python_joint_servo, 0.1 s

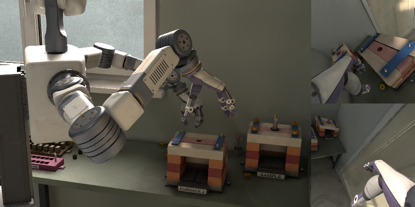R joints 109 89 -75 124 -92 88 -145, 421 -381 491, 0 0 -100, 100 0 0, 96, tips 15 -12 123, 21 106 124, 4 106 125, -13 107 122, -28 104 102. L joints 82 56 -98 81 106 -41 -29, 625 292 209, -1 -1 -100, -71 70 0, 39, tips 15 -20 124, 24 -74 126, 6 -73 125, -10 -40 66, -21 -39 60. Torso joints 817. Base. Camera -40 -1502 896, 26 92 -30, 96 -27 0
right.servo_j([1.908, 1.553, -1.302, 2.170, -1.597, 1.542, -2.523])
right.gripper.move(0.096)
right.move_thumb(0.015, -0.012, 0.123)
right.move_index(0.021, 0.106, 0.124)
right.move_middle(0.004, 0.106, 0.125)
right.move_ring(-0.013, 0.107, 0.122)
right.move_little(-0.028, 0.104, 0.102)
left.servo_j([1.435, 0.973, -1.709, 1.415, 1.848, -0.717, -0.500])
left.gripper.move(0.039)
left.move_thumb(0.015, -0.020, 0.124)
left.move_index(0.024, -0.074, 0.126)
left.move_middle(0.006, -0.073, 0.125)
left.move_ring(-0.010, -0.040, 0.066)
left.move_little(-0.021, -0.039, 0.060)
torso.move(0.817)
base.move(0.000, 0.000, 0.000)

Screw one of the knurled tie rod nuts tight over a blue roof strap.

right.servo_j([1.902, 1.559, -1.308, 2.175, -1.602, 1.531, -2.524])
left.servo_j([1.317, 0.940, -1.706, 1.337, 1.878, -0.628, -0.610])
left.move_little(-0.021, -0.039, 0.059)
torso.move(0.820)
